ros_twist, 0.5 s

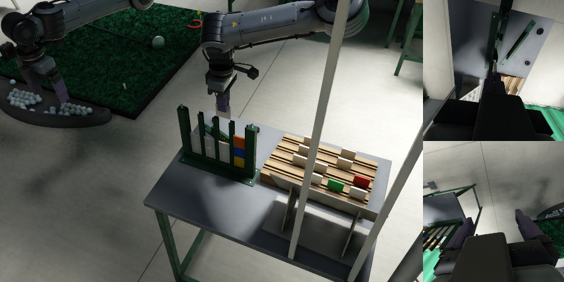R 501 -405 357, 0 0 -100, 0 -100 0, 94. L 294 57 290, 0 0 -100, -100 0 0, 5. Base. Camera 1054 428 1022, -61 -34 -72, -43 90 -6

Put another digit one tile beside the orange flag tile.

right_twist: {linear: {x: 0.000, y: 0.000, z: 0.000}, angular: {x: 0.00, y: 0.00, z: 0.00}}
right_gripper: {position: 0.094}
left_twist: {linear: {x: 0.001, y: 0.000, z: -0.063}, angular: {x: 0.00, y: 0.00, z: 0.00}}
left_gripper: {position: 0.000}
cmd_vel: {linear: {x: 0.000, y: 0.000}, angular: {z: 0.000}}
